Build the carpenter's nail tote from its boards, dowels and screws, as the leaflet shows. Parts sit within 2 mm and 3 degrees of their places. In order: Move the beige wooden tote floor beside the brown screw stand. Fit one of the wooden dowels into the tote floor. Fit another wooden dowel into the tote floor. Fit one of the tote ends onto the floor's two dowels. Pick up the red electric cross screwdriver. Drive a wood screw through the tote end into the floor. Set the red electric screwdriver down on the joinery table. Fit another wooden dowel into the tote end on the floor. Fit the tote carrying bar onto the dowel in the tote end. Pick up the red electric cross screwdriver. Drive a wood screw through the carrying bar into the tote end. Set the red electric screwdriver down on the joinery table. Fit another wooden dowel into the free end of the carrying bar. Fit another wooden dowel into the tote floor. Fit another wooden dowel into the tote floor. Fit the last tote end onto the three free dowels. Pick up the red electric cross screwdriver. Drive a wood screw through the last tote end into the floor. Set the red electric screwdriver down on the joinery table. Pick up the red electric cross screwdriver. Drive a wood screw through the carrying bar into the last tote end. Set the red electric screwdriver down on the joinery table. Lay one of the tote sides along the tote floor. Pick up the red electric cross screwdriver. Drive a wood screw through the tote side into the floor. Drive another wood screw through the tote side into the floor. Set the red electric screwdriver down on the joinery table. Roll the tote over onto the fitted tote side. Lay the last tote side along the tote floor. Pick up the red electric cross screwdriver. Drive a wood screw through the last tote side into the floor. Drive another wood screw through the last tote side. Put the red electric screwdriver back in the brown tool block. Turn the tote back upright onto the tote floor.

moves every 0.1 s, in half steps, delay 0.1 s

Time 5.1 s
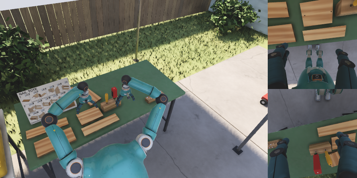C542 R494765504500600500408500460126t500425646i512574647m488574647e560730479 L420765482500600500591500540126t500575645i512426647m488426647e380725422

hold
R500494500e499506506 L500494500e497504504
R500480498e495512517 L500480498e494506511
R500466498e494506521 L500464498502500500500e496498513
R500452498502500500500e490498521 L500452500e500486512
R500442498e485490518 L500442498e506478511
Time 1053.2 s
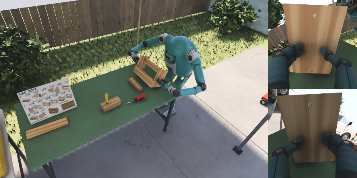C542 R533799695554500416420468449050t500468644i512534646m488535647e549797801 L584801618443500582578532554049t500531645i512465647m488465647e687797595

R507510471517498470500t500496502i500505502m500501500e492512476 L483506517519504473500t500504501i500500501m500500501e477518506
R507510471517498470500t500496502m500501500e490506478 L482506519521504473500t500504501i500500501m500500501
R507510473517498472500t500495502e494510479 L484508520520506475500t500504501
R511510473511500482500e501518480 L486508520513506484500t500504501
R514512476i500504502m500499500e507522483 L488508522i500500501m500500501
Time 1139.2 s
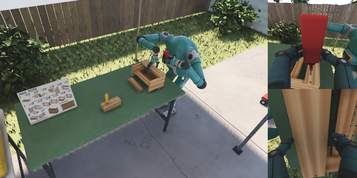C542 R566793662495600497418494444095t500444646i512555647m488556647e528742726 L587738628436521574576501565035t500526645i512474646m488474646e678778583

Rt500507500i500488500m500488500
Rt500494500i500499500m500499500
Rt500499500i500498500m500498500
Rt500510501i500492500m500492500
Rt500527498i500479498m500479498
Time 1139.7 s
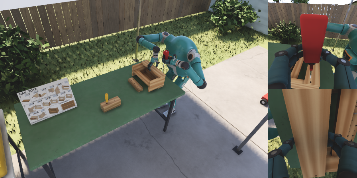C542 R566793662495600497418494444083t500447646i512547647m488547647e528742726 L587739628436521574576501565035t500526645i512474646m488474646e678778583

Rt500527497i500478498m500478498
Rt500527496i500478497m500478497
hold
hold
hold
R500498500
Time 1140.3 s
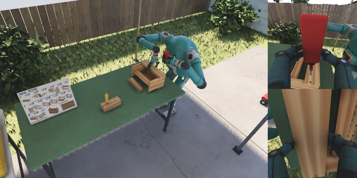C542 R566793662495600497418494444079t500449645i512545646m488545646e528742726 L587739628436521574576501565035t500526645i512474646m488474646e678778583

hold
R498496500
hold
R498498500
hold
R500502500
hold
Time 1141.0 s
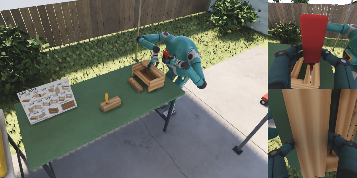C542 R565793662495600497418494444079t500449645i512545646m488545646e528742727 L587738628436521574576501565035t500526645i512474646m488474646e678778583

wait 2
Rt500522499i500482498m500482498
Rt500519500i500484499m500484499
R502500502t500517500i500486499m500486499
Rt500515500i500487499m500487499
Rt500515500i500488499m500488499
Rt500514500i500489499m500489499
Rt500513500
hold
Ri500490499m500490499
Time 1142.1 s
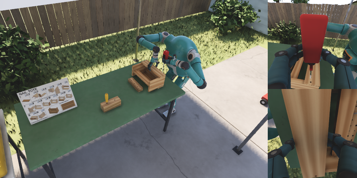C542 R566793662495600497418494444080t500448645i512545647m488545647e528742727 L587739628436521574576501565035t500526645i512474646m488474646e678778583

Ri500490500m500490500
Rt500512500
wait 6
Lt500464483i500534484m500534486
hold
hold
R498500498
R498498498500502500500
R500498500
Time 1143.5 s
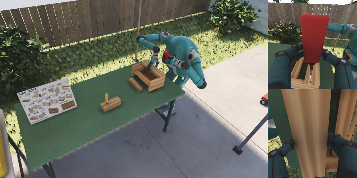C542 R565793662495600497417494444080t500447645i512544647m488545647e528742726 L587739628436521574576501565035t500526645i512474646m488474646e678778583

hold
R500500500
R500502500
hold
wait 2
L502514498500500498500
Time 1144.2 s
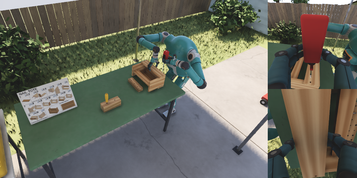C542 R566793662495600497417494444080t500447645i512544647m488545647e528742727 L587738628436521574576501565035t500526645i512474646m488474646e678778583

L503528494
L503532492500500498500
L503528492
L501516496
L500504500
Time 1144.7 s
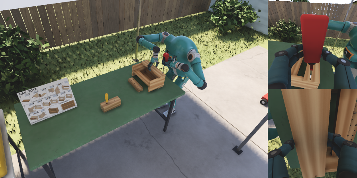C542 R566793662495600497417494444080t500447645i512544647m488545647e528742726 L588745626436522574576499565035t500526645i512474646m488474646e680783585

hold
hold
hold
L500506500498500500500
L500512502
L497516504
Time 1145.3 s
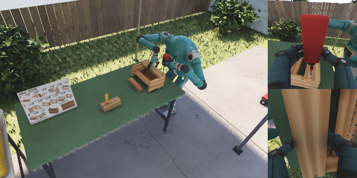C542 R566793662494600497417494444080t500447645i512544647m488545647e528742727 L587747627436523574576500565035t500526645i512474646m488474646e681783585

L498516502
L498512502
L500508502
L500504502
L500504500
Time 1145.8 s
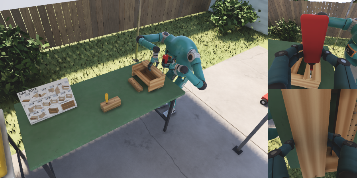C542 R566793662494600497417494444080t500447645i512544647m488545647e528742727 L587750627436523574576500565035t500526645i512474646m488474646e681785586

L500504500
L500506500
L500506500
L500504500
L500502500
